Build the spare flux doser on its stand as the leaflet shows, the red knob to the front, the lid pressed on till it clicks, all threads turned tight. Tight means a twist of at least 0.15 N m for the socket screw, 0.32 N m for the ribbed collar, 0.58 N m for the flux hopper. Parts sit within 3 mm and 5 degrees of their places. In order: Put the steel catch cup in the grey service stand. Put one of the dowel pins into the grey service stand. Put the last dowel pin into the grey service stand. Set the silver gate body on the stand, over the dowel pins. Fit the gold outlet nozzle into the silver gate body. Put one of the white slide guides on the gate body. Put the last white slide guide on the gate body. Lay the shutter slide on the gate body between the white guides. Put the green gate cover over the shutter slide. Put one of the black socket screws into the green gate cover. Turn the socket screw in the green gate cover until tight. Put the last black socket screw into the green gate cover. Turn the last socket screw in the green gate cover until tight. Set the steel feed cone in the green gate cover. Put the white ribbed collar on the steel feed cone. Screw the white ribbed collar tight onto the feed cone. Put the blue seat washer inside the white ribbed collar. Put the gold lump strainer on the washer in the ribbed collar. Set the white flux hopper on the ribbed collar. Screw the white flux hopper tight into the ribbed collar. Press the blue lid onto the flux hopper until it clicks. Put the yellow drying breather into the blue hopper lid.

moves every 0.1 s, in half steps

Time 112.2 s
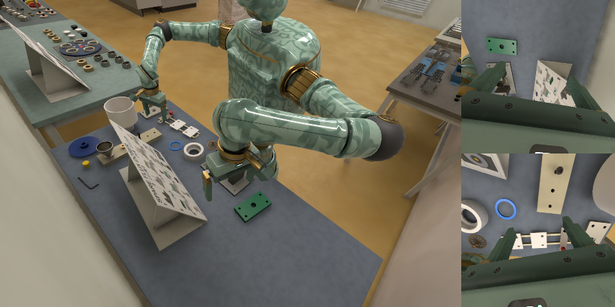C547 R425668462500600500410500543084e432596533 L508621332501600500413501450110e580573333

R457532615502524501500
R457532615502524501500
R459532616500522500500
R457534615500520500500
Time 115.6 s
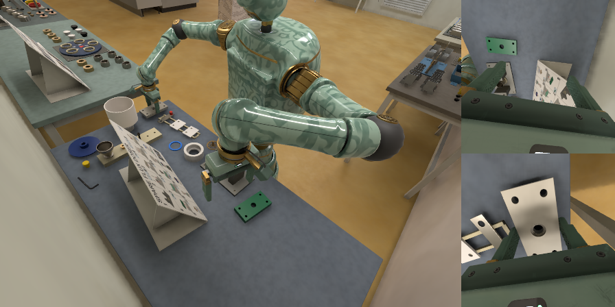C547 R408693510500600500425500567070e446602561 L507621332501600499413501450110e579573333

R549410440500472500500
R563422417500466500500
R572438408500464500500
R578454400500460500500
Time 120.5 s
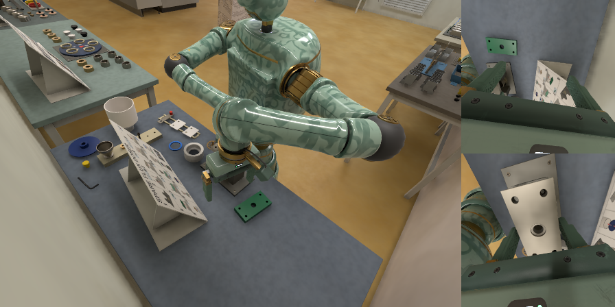C547 R511668407499600500430500429070e457602454 L508621332501600499413501450110e580573333

R500526500
R501534503
R501534503
R501530503
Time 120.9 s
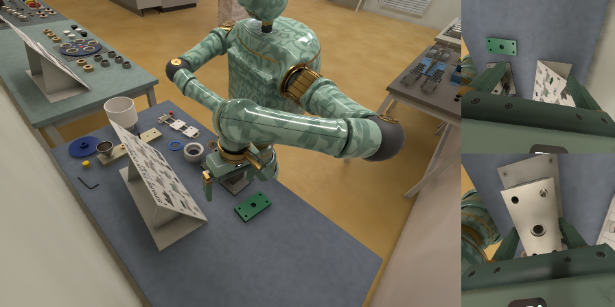C547 R511674407499600500430500429070e458607455 L508621332501600499413501450110e580573333

R500522500
R500510500
hold
hold
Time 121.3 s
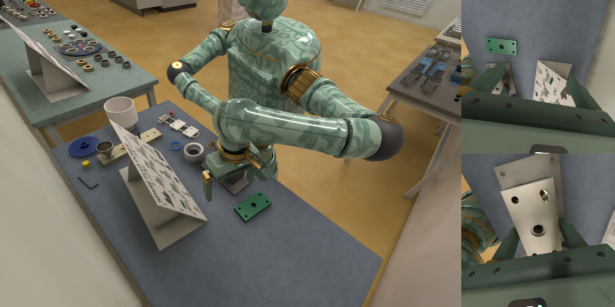C547 R511678407500600500430500429070e458609455 L508621332501600499413501450110e580573333

hold
hold
R499500502500500500512
hold
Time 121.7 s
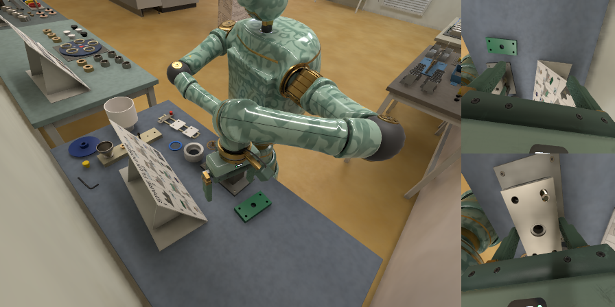C547 R511678407500600500430500429081e458609455 L508621332501600499413501450110e580573333

hold
hold
R500482500
R499454502500502500500
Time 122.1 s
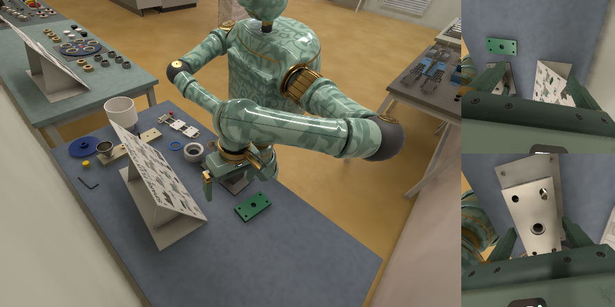C547 R510677407500600500430500429082e458608455 L508621332501600499413501450110e579573333

R479426506500508500500
R450412511500514500500
R418418518500518500500
R392438525500520500500
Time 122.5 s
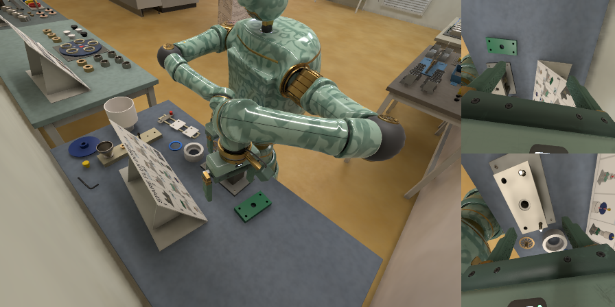C547 R498659409499600499423499436082e450596460 L508621332501600500413501450110e580573333

R377458529503524499460e436474578
R372472529503526499460e443488581
R371482528502526501473
R368486529500528500500
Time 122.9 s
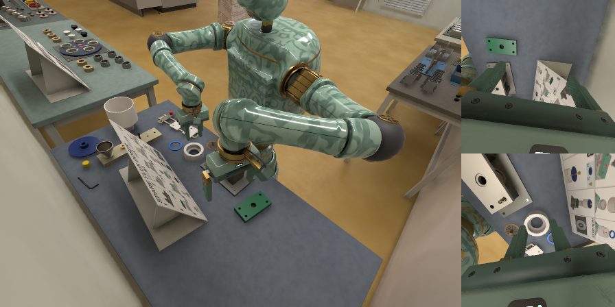C547 R472654415500600500413500451040e438592476 L508621332501600500413501450110e580573333

R369488532500528500500
R372486531502528501500
R370486530501530503500
R371486528501530503500
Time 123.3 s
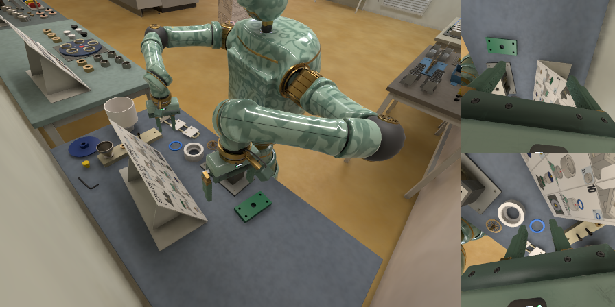C547 R445651421500600500404500471040e432590491 L508621332501600500413501450110e580573333

R371486528500530500500
R372486529500530500500
R372490529499530502500
R372498529501528503500
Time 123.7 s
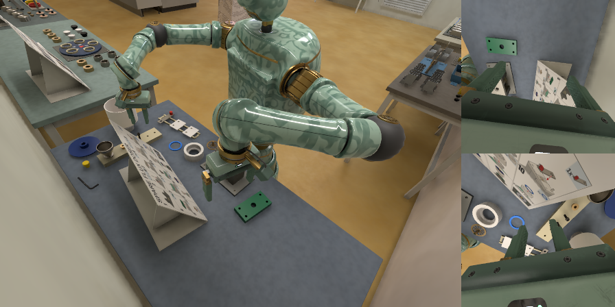C547 R418649427501600500400501491040e431590498 L508621332501600499413501450110e580573333

R377518529501526503500
R385546526499526502500
R405576521499526502500
R428602516501524503500
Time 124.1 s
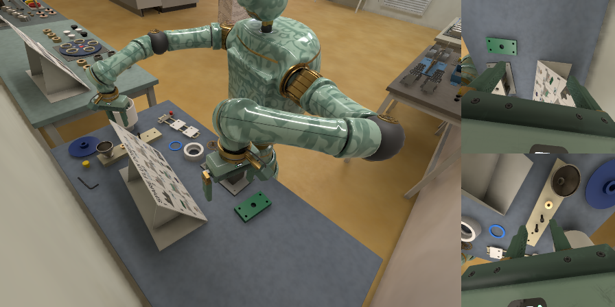C547 R396660432501600501401501510040e431596495 L508621332501600499413501450110e580573333

R453616510501520503500
R471618506501518503500
R487600500499514502500
R496574498498510504500
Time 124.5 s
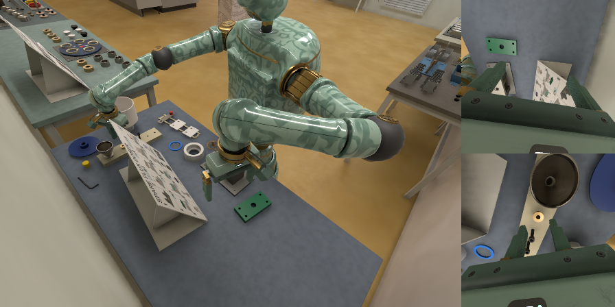C547 R390682433502600501402501522040e436609486 L508621332501600499413501450110e580573333

R501542498
R501518498
R501504498500500500500
hold
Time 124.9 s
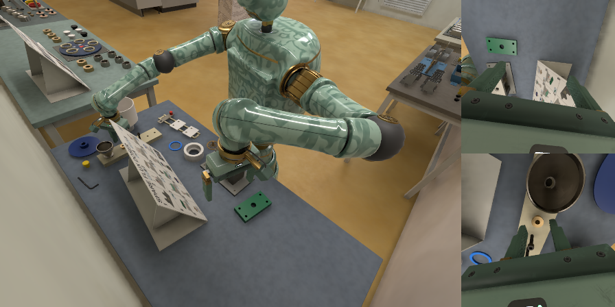C547 R390686433501600501403501523040e438612484 L508621332501600499413501450110e580573333

hold
hold
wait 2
R503498499
hold
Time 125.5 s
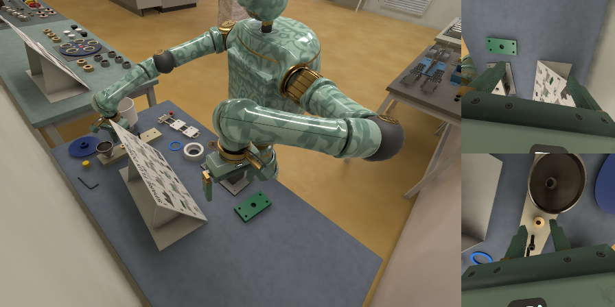C547 R390686433501600501403501523040e438612484 L508621332501600499413501450110e579573333

hold
hold
R502514501
R499528502
R499530502
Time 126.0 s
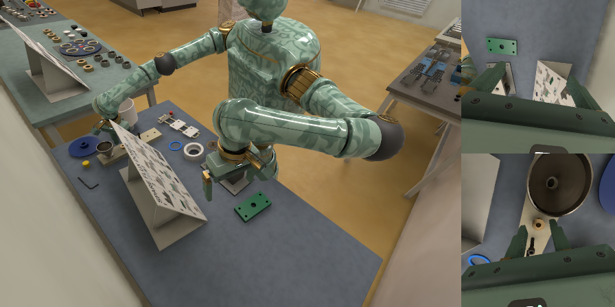C547 R390689433501600501403501523040e439613482 L508621332501600499413501450110e580573333

R500518500
R502510501
hold
hold
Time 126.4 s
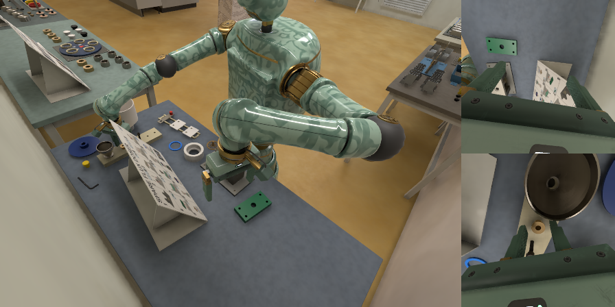C547 R390691433501600501403501523040e440615480 L508621332501600499413501450110e579573333

R500498500499500502460
hold
hold
hold
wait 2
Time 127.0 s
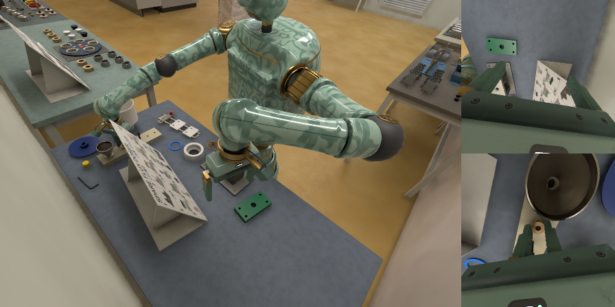C547 R390691433500600500403500523022e440615481 L508621332501600499413501450110e579573333

R500476500
R500448500
R502420501
R502404501e473446532
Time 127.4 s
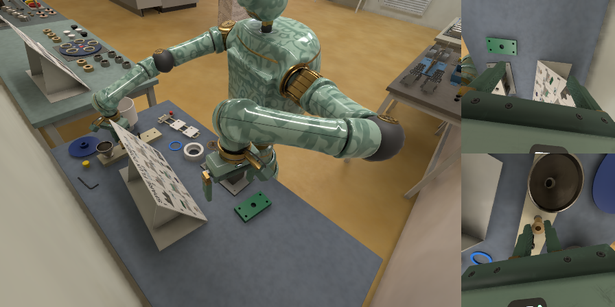C547 R390682433499600500403499523022e436610487 L508621332501600499413501450110e580573333

R502390501501500498500e479436525
R502384501
R502380501
R502380501
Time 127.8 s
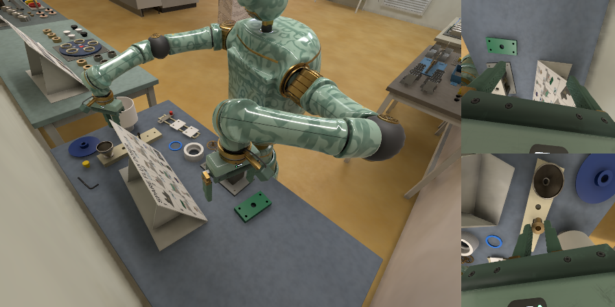C547 R390659433500600500403499523022e432597492 L508621332501600500413501450110e580573333

R502380501
R502382501
R500380500
R500386500
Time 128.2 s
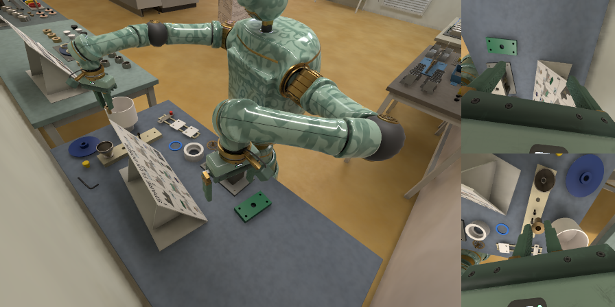C547 R390635433500600500403500524022e432585492 L508621332501600499413501450110e579573333

R503410499
R503436499
R502466501
hold
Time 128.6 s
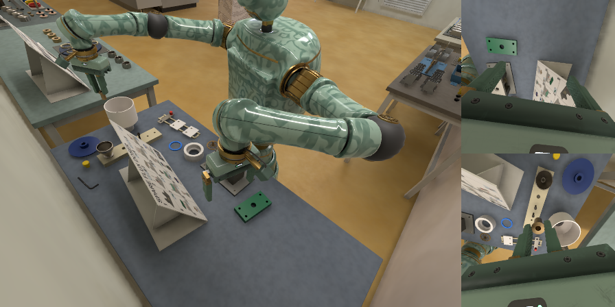C547 R390621433500600501403500524022e434578489 L508621332501600499413501450110e579573333

hold
hold
B499502500
B497506500
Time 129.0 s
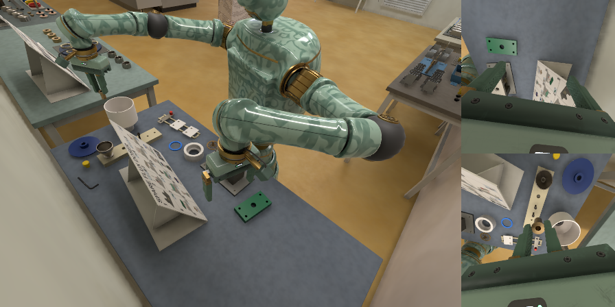C547 R390621433500600501403500524022e434578489 L508621332501600499413501450110e580573333

B494513500
B491520500
B487527500
B484533500
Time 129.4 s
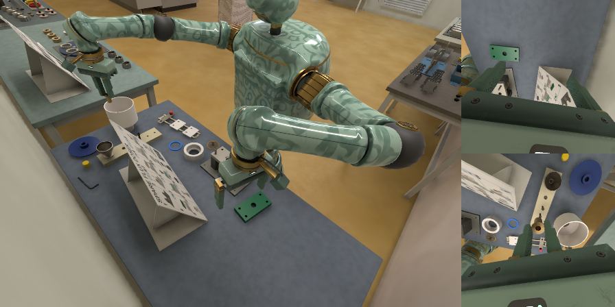C547 R399621427500600501403500524022e441578484 L516621326501600499413501450110e587573328

B482538500
B481541500
B479544500
B479544500
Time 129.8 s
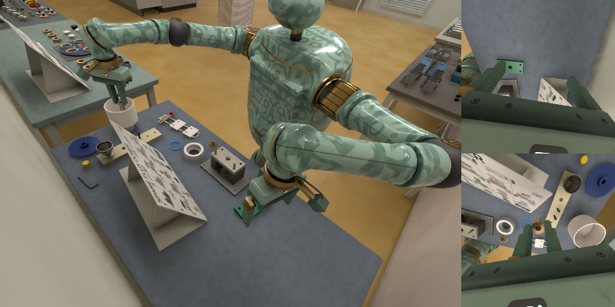C547 R415621416500600501403500524022e456578474 L532621315501600499413501450110e602573318

B479544500
B480543500
B481540500
B482537500
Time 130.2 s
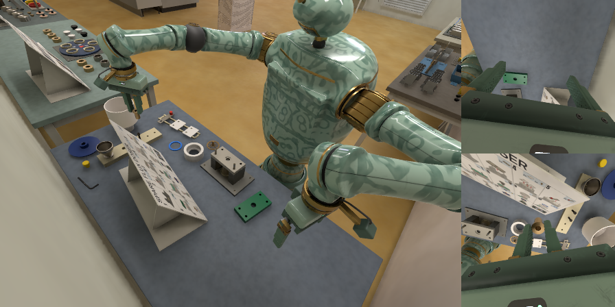C547 R430621405500600501403500524022e472578463 L548621304501600500413501450110e618573306

B485532500
B488525500
B491518500
B494511500
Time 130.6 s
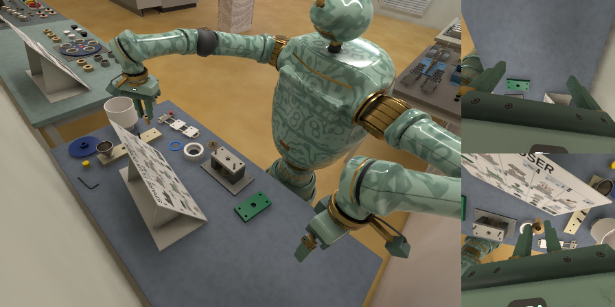C547 R439621399500600501403500524022e482578456 L557621298501600500413501450110e628573300

hold
hold
hold
hold
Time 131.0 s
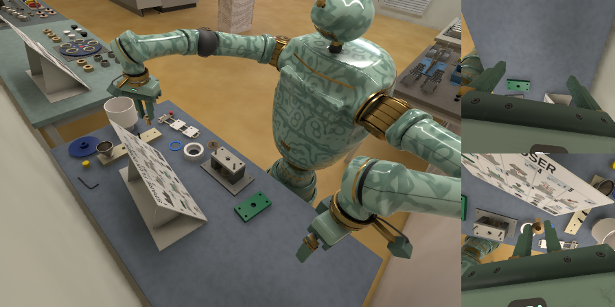C547 R440621399500600501403500524022e484578455 L557621298501600499413501450110e629573299

hold
R530510503
R559524507
R586536511
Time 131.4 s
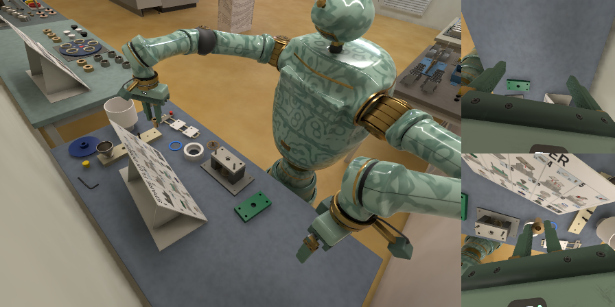C547 R445623399499600501403499524022e482579461 L557621298501600500413501450110e629573299

R600542513
R612548512
R618550513
R617550515501502498500
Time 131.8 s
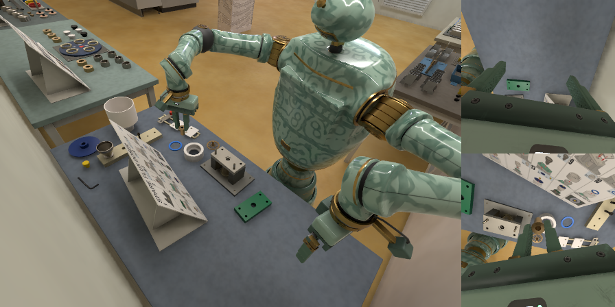C547 R470634402499600500403499524022e479582473 L557621298501600500413501450110e629573299

R616550514
R616548512
R615550511
R614556513
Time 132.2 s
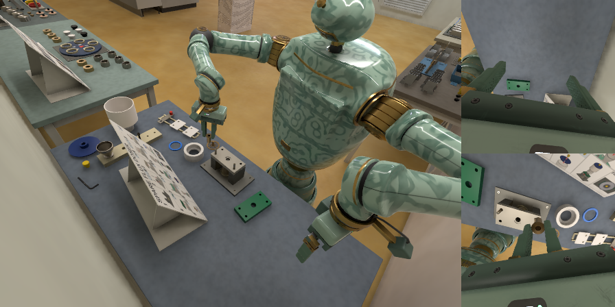C547 R493644405499600500403499525022e479584476 L557621298501600500413501450110e629573299

R606564511
R589576510
R565580507
R538566505
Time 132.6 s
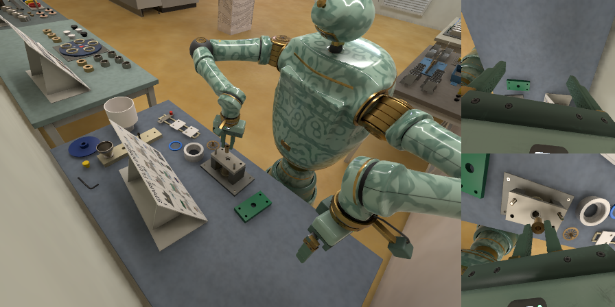C547 R508658406499600501403499524022e479592471 L557621298501600499413501450110e629573299

R516546503
R504522502
hold
hold
R500514500
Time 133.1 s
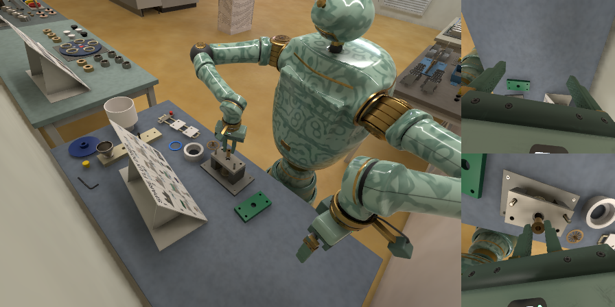C547 R510664407500600500403500524022e479596471 L557621298501600499413501450110e629573299

R500530500
R502536501
R502532501e504530502
R500532500
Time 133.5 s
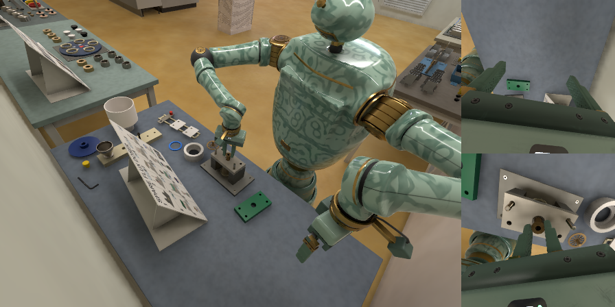C547 R511671406500600500403500524022e480601470 L557621298501600499413501450110e629573299

R499532502500502500500
R501522503
R502508501
hold
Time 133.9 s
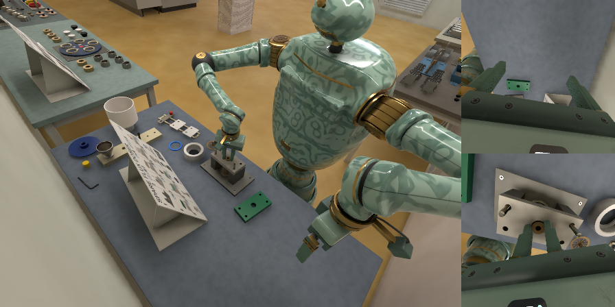C547 R511675407500600500403500525022e480605471 L557621298501600499413501450110e629573299

hold
R500500500500500500512
hold
hold
hold
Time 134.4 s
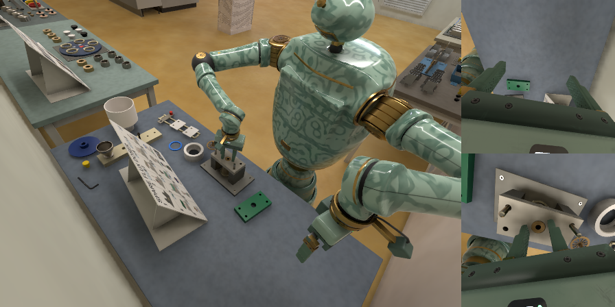C547 R510675406500600500403500525034e480605471 L557621298501600499413501450110e629573299

R501482503500496500500
R499450502500490500500
R494418508500482500500
R486398520500474500500
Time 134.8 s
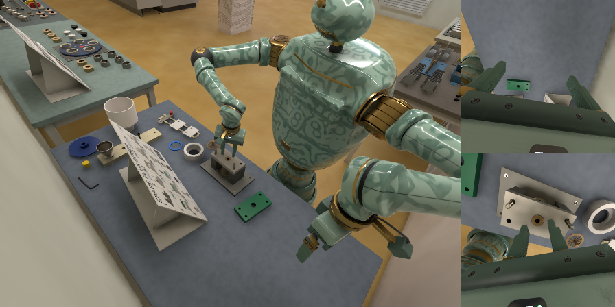C547 R510666407500600500402500519034e479599472 L557621298501600499413501450110e629573299

R474408539500470500500
R459440558500468500500
R446480574502464501540
R436516585502458501540
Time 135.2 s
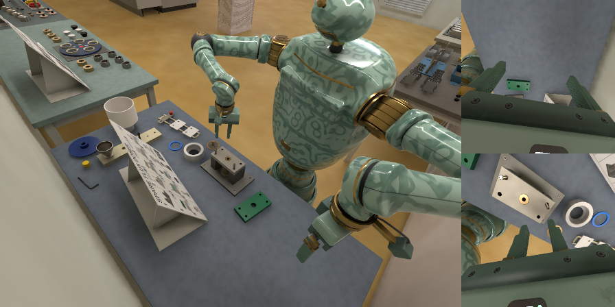C547 R502653418499600500400499495036e479591486 L557621298501600500413501450110e629573299

R434538590502456501540
R435550593501454498516
R437550589500454500500
R434552590502452501500
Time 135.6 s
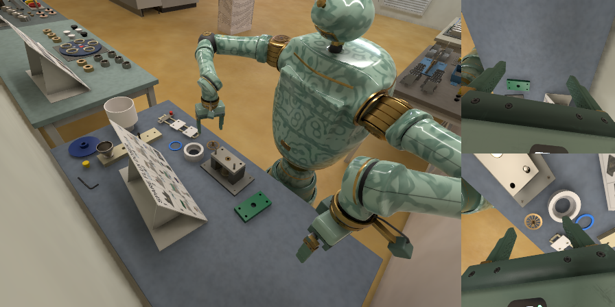C547 R488663436501600500407500463083e485599508 L557621298501600500413501450110e629573299

R435550588501454503500
R434550590502454501500
R437552589500456500500
R437556587500460500500
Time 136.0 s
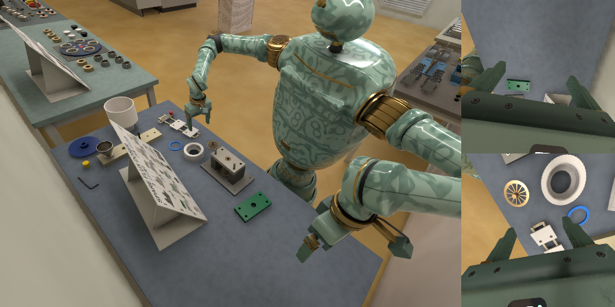C547 R475673454501600500424501435083e493602522 L557621298501600500413501450110e629573299

R441560580501464503500
R448566570501468503500
R464564551499474502500
R480552528499484502500
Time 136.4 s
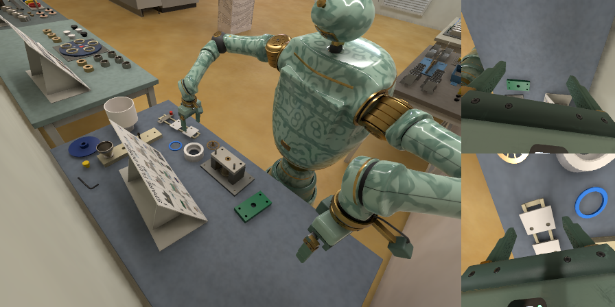C547 R464687469501600501441501419083e497604527 L557621298501600499413501450110e629573299

R493532510499492502500
hold
hold
hold
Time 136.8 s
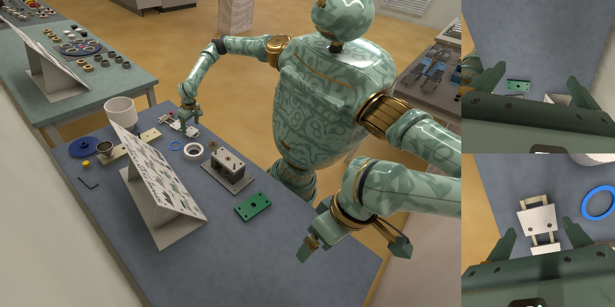C547 R463691470500600500444500417083e497606527 L557621298501600499413501450110e629573299

hold
hold
hold
R501500498
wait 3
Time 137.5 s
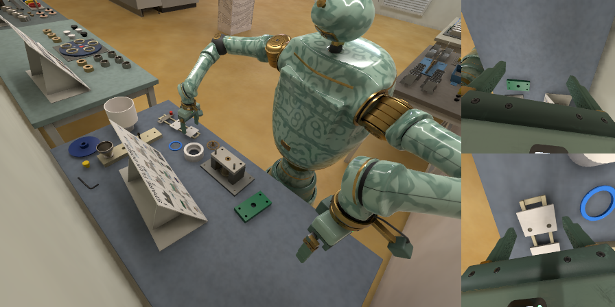C547 R463691470500600500444500417083e497606527 L557621298501600499413501450110e629573299

R502514501
R502530501
R502532501
R500522500
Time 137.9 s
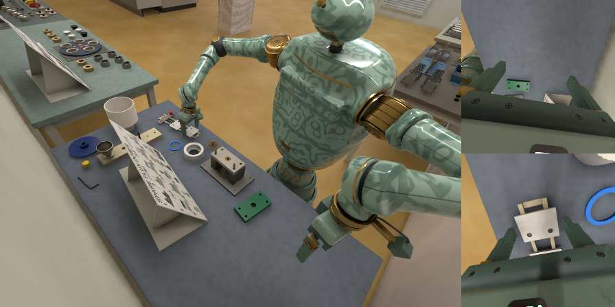C547 R464696470500600500444500417083e497608526 L557621298501600499413501450110e629573299

R500510500500498500500
hold
hold
hold
R502500501500500500460
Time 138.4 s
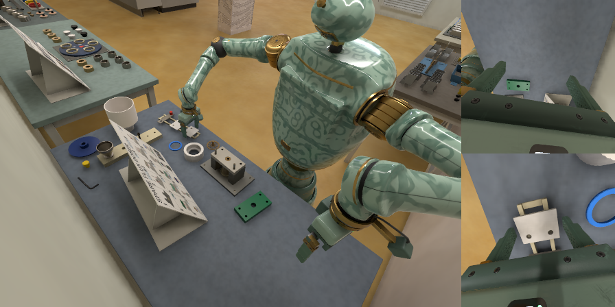C547 R463697470500600500444500417083e496609525 L557621298501600499413501450110e629573299

R502500501500500500460
R500500500500500500460
R500500500500500500490
R500500500500500500490
R500500500500500500490
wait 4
